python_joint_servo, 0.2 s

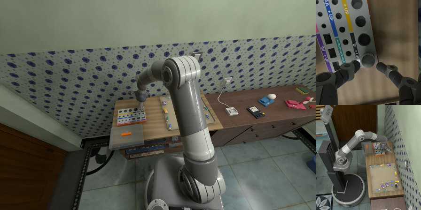R joints -22 40 12 93 -15 50 19, 573 343 940, 1 14 -99, 100 1 1, 35, tips 0 -30 176, 30 121 161, 0 28 178, -30 122 159. Torso joints 788. Base. Camera 15 163 1652, 62 4 -78, 7 -100 0
arm.servo_j([-0.384, 0.695, 0.211, 1.622, -0.265, 0.877, 0.328])
arm.gripper.move(0.035)
arm.move_thumb(0.000, -0.030, 0.176)
arm.move_index(0.030, 0.121, 0.161)
arm.move_middle(0.000, 0.028, 0.178)
arm.move_ring(-0.030, 0.122, 0.159)
torso.move(0.788)
base.move(0.000, 0.000, 0.000)

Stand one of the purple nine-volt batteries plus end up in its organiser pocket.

arm.servo_j([-0.300, 0.646, 0.229, 1.665, -0.275, 0.916, 0.202])
arm.gripper.move(0.033)
arm.move_thumb(0.000, -0.028, 0.176)
arm.move_index(0.030, 0.124, 0.157)
arm.move_middle(0.000, 0.026, 0.178)
arm.move_ring(-0.030, 0.124, 0.157)
